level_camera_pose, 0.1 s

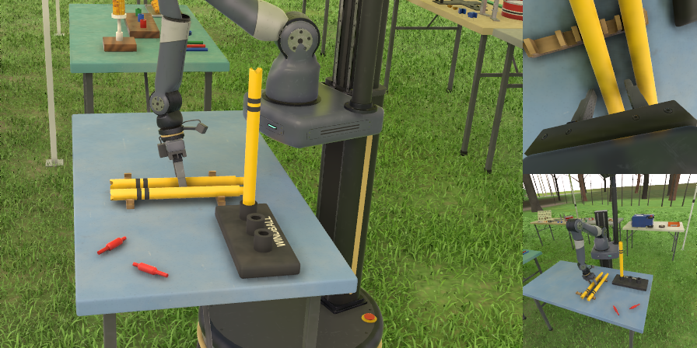R -174 832 1870, 22 96 -19, 19 -24 -95, 54. Base. Camera 863, 2 39 92, 100 -6 0
R457708718522596481519476405054 B500500500

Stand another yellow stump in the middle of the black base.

R457709717522596480519476405054
